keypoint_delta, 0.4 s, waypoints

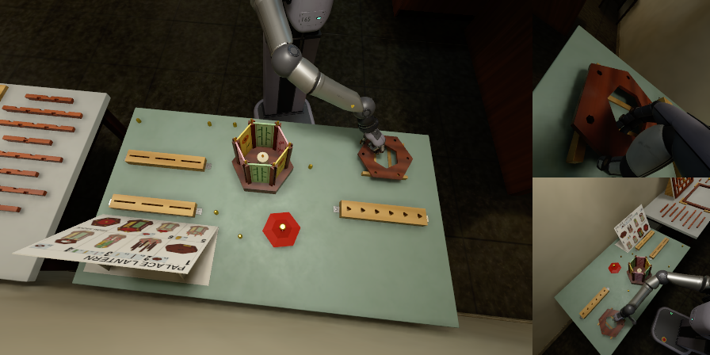R 410 826 448, 0 100 1, 81 1 -59, 38, tips 12 15 104, 19 64 105, 6 66 105, -8 34 50. Base. Camera 865, 1 93 36, 100 -1 0

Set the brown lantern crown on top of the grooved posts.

R481406499512500490488499508t503534488i499481495m499482494r500501498 B500500500
